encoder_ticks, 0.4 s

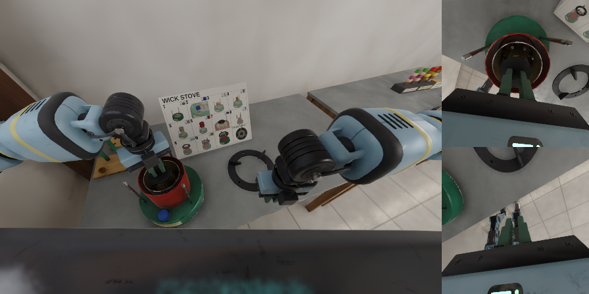R joints 108 41 -99 139 -96 83 -86, 295 -142 202, 2 1 -100, 6 -100 -1, 12. L joints 94 49 -79 126 -94 97 114, 371 197 222, -1 1 -100, 62 -79 -1, 15. Torso joints 480. Base. Camera 137 1 617, 64 0 -77, 1 -100 0
3280,2518,919,3630,958,2997,1075,12,3123,2608,1152,3485,973,3149,3346,15,480,0,0,2048

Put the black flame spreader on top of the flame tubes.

3280,2518,919,3630,958,2997,1075,12,3114,2603,1147,3475,960,3143,3341,8,480,0,0,2048
